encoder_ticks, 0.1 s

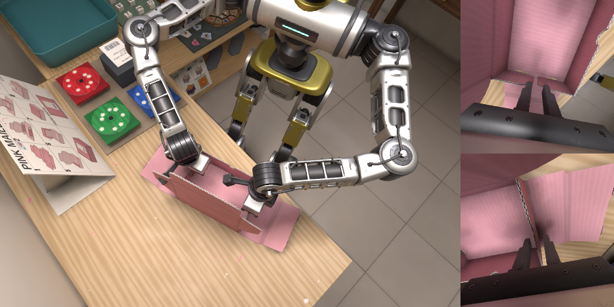R joints 88 24 -106 79 101 -80 53, 464 -111 49, -19 0 -98, 1 -100 0, 24. L joints 80 26 -89 84 82 -86 -32, 487 101 68, 0 -1 -100, -100 0 0, 21. Torso joints 414. Base. Camera 769 105 920, -41 -14 -90, -46 89 7
3054,2321,844,2948,3193,1138,2648,24,2959,2348,1035,3008,2980,1075,1686,21,414,0,0,2048

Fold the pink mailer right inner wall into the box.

3082,2404,872,3017,3196,1144,2635,20,2950,2343,1027,2999,2973,1082,1682,23,413,0,0,2048
